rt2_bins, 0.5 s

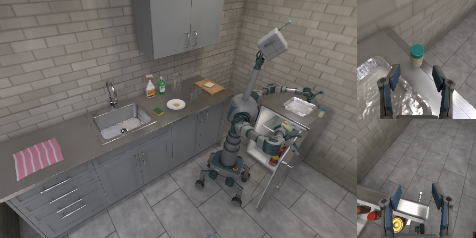R 493 -142 232, 75 2 -66, 3 -100 1, 62. L 641 616 243, 71 25 -65, 34 -94 1, 65. Base. Camera 184 -1456 1331, -38 69 -62, 88 48 0

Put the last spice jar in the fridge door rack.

0 128 128 128 128 128 128 91 171 142 90 128 128 128 1 128 128 128
